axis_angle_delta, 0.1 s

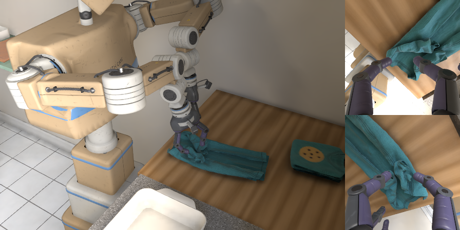R 401 -26 986, 25 15 -96, -66 -69 -28, 40, tips 0 -29 146, 0 28 147. L 340 96 987, 13 -7 -99, 76 -63 14, 39, tips 0 28 146, 0 -27 147. Base. Camera 693 -826 1720, -34 74 -58, 91 42 0

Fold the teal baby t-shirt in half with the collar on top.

right position: -1.7 0.3 -0.3; rotation: 0.26 0.41 -0.88 8.5; gripper: 4.0; thumb: 0.0 0.0 0.0; index: 0.0 0.0 0.0
left position: -0.6 -0.1 -0.3; rotation: -0.13 0.15 0.98 7.9; gripper: 3.9; thumb: 0.0 0.0 0.0; index: 0.0 0.0 0.0
base: 0.0 0.0 0.0
